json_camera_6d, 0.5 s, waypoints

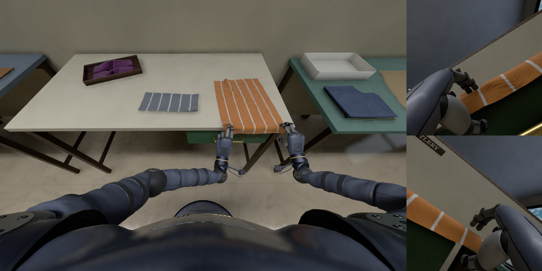R 401 -21 695, -5 -52 85, -3 -85 -52, 55, tips 15 12 125, 24 81 125, 6 82 125, -10 40 66, -22 39 59. L 132 -15 710, 18 -67 72, -4 72 69, 57, tips 14 -11 124, 24 -83 126, 6 -84 125, -10 -40 66, -21 -39 60. Base. Head 0 57. Camera 1403, 0 -54 -84
{"right": {"position": [0.401, -0.021, 0.695], "rotation": [-0.998, 0.050, -0.029, -0.028, -0.853, -0.522], "gripper": 0.055, "thumb": [0.015, 0.012, 0.125], "index": [0.024, 0.081, 0.125], "middle": [0.006, 0.082, 0.125], "ring": [-0.010, 0.040, 0.066], "little": [-0.022, 0.039, 0.059]}, "left": {"position": [0.132, -0.015, 0.710], "rotation": [0.982, 0.156, -0.102, -0.043, 0.724, 0.688], "gripper": 0.057, "thumb": [0.014, -0.011, 0.124], "index": [0.024, -0.083, 0.126], "middle": [0.006, -0.084, 0.125], "ring": [-0.010, -0.040, 0.066], "little": [-0.021, -0.039, 0.060]}, "base": [0.000, 0.000, 0.000], "head": [0.000, 1.001]}

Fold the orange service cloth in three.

{"right": {"position": [0.400, -0.033, 0.700], "rotation": [-0.998, 0.048, -0.035, -0.014, -0.768, -0.641], "gripper": 0.056, "thumb": [0.015, 0.012, 0.125], "index": [0.024, 0.082, 0.125], "middle": [0.006, 0.083, 0.125], "ring": [-0.011, 0.040, 0.066], "little": [-0.021, 0.039, 0.059]}, "left": {"position": [0.131, -0.030, 0.711], "rotation": [0.983, 0.156, -0.102, -0.044, 0.727, 0.685], "gripper": 0.056, "thumb": [0.015, -0.011, 0.124], "index": [0.024, -0.082, 0.126], "middle": [0.006, -0.081, 0.125], "ring": [-0.010, -0.040, 0.066], "little": [-0.021, -0.039, 0.060]}, "base": [0.000, 0.000, 0.000], "head": [0.000, 1.000]}
